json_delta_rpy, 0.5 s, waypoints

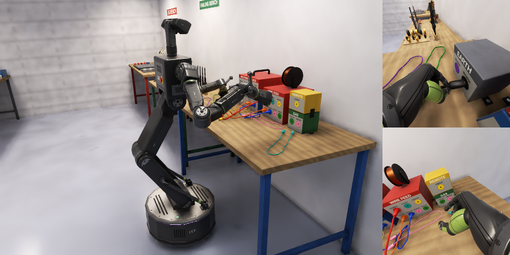R 456 -354 1024, 42 67 -61, 84 -54 -1, 18, tips 15 23 125, 15 70 126, 6 44 75, -10 40 67, -22 39 60. L 629 436 851, 56 2 -83, 3 -100 -1, 0, tips 15 -43 121, 17 -53 123, 6 -45 63, -10 -43 56, -22 -42 51. Base. Camera -472 -1698 1457, 31 89 -34, 94 -34 -5

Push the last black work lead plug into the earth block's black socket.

{"right": {"position": {"x": 1.4, "y": -0.1, "z": -0.9}, "rotation": {"roll": 0.0, "pitch": 0.1, "yaw": 0.0}, "thumb": {"thumb_x": 0.1, "thumb_y": -0.3, "thumb_z": 0.1}, "index": {"index_x": -0.2, "index_y": 0.3, "index_z": 0.0}, "middle": {"middle_x": -0.2, "middle_y": 0.1, "middle_z": -0.4}, "ring": {"ring_x": -0.2, "ring_y": 0.4, "ring_z": -0.4}, "little": {"little_x": 0.5, "little_y": 0.0, "little_z": -0.7}}, "left": {"position": {"x": 13.7, "y": -4.5, "z": 3.9}, "rotation": {"roll": 0.3, "pitch": -1.1, "yaw": -0.8}, "thumb": {"thumb_x": 7.4, "thumb_y": -38.8, "thumb_z": -26.1}, "index": {"index_x": 9.2, "index_y": 40.1, "index_z": -28.0}, "middle": {"middle_x": -0.1, "middle_y": 0.4, "middle_z": 0.4}, "ring": {"ring_x": -0.5, "ring_y": 0.4, "ring_z": 0.3}, "little": {"little_x": 0.4, "little_y": 0.0, "little_z": 0.1}}, "base": {"forward": -0.2, "left": 0.0, "turn_left": 0.0}}
